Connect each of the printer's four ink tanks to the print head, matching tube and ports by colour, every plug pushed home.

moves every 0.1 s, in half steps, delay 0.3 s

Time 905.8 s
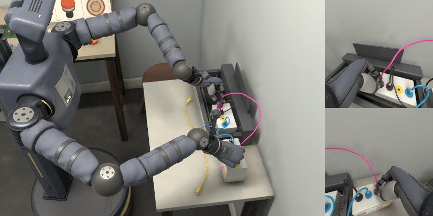C549 R557763424526585547587500452000t514537624i516554626m507544567r490542559l478541553e452717373 L550762487535585460425500434000t514464624i516446625m506456567r490458559l479460554e475704557

Ri499504500m500500502r500500502
Rr500500502 Lm500500502
R498500500l501500501 Lm500499502l500500502
R494488494 L492490506
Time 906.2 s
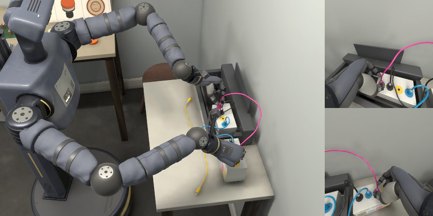C549 R556762424526585547588500452010t515529624i515565625m507543573r490540564l479539558e452717373 L550762487535585460425500434010t515471624i515435625m506457572r490460566l478461557e475704558

R486476486i500499500 L484476512502500500500
R470462477496500502500e481472472 L468462517506504500500l501500501e488470524
R457454473490500506500 L452454519512508500500e483458528
R456462477482500510500 L454462517520512502500e486462520
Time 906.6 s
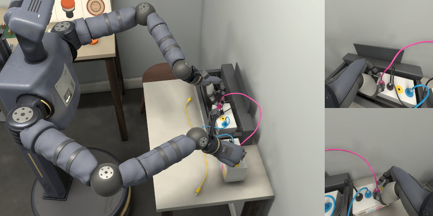C549 R556761423526585547587500452012t515528624i515566626m507543574r490540566l479539559e452717372 L549761488535585460425500434011t515472624i515435625m506457574r490460566l478461559e474704558

R466476485476500514500 L464476511528516505500
R474486489474500515500 L472488507532518505500
R474490491474498517500 L472490505532518503500
R472492491474500515500 L470492507532518503500
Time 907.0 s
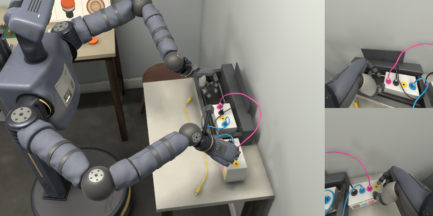C549 R548753418523589540587500451011t515528624i515565626m507543574r490540566l479539560e448710366 L541753491533588466421505438011t515472624i515435625m506456574r490460566l479461560e471696564

R470492491474500515500 L468492507532520503500
R470496493474500515500 L470496509532520505500
R472500493474500515500 L472500509532518505500e496474490
R472502491474500515500 L472504509532518503500e496472488
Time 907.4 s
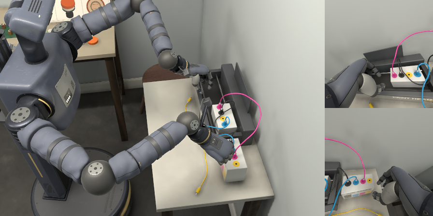C549 R541750415511598519587500451011t515528624i515565626m507543574r490540566l479539560e449703369 L533750494526596487413518455011t515472624i515435625m506456574r490460566l479461560e470690563

R472504491474500515500 L472504509532518503500e498480490
R474506493472500515500 L472506511532518503500e498486492
R474510495474500515500 L474510513532518503500e498486490
R476512494474500513500 L478514514532518505500
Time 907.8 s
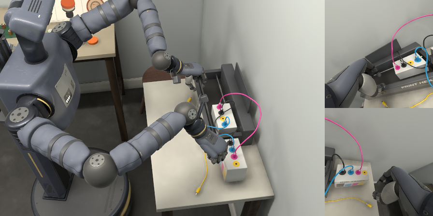C549 R535751413500600502587501451011t515528624i515565626m507543574r490540566l479539560e451700371 L527751497524597504407524471011t515472624i515435625m506456574r490460566l479461560e469686561

R478514494474500513500 L478514512530518505500
R478518494474500515500 L478518514532518503500
R480520494474500515500e517494530 L480520516532518503500
R482524494474500515500e517494532 L484522516532518503500
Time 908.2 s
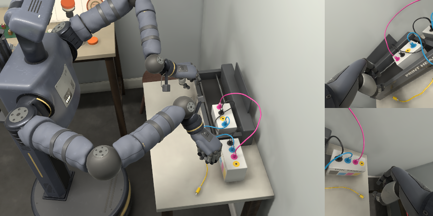C549 R529752410490598482587500451011t515528624i515565626m507543574r490540566l479539560e453698375 L522752500523594525404526490011t515472624i515435625m506456574r490460566l479461560e469683559

R484526496474500515500 L486526516532518503500
R486528496474500515500 L488528516530518505500e508516492
R490530494474500515500 L490530516530518505500e510526498
R492534496474500513500 L492534516532518503500e512534500
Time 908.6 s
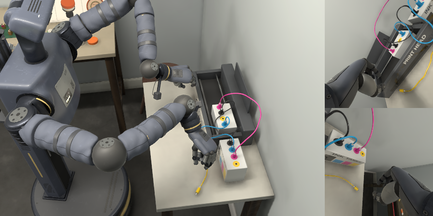C549 R524757408479590463587500451011t515528624i515565626m507543574r490540566l479539560e457697381 L517756504526586543403524510011t515472624i515435625m506456574r490460566l479461560e470682556

R494536498474500513500 L494536516532520503500e512538498
R496538498474500515500 L496538516532520503500e512544502
R498542496474500515500 L500540516530518503500e510540498
R502548496474500513500 L504546516530518503500e510540492
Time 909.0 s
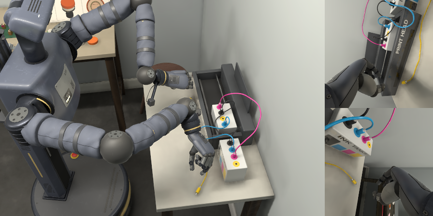C549 R521763406469578446587500451011t515528624i515565626m507543574r490540566l479539560e461700389 L515763508531575559406517528011t515472624i515435625m506456574r490460566l479461560e472687555

R506552498474500513500 L506550512530518503500e510546494
R512558500482500510500 L512558512522512502500e508562504
R514562500492500504500 L518564512510506502500e502576518
R514548500 L516550508504502500500e500562514
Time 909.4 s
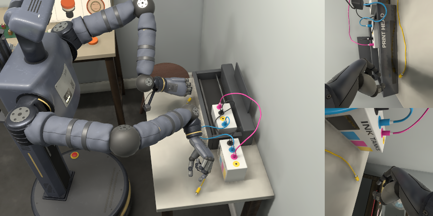C549 R521772405461562432587500451011t515528624i515565626m507543574r490540566l479539560e465707400 L516771512539560570411506544011t515472624i515435625m506456574r490460566l479461560e474695555

R510530500498498500500 L510530504e500536508
R504512498 L504512500e498516506
hold
hold
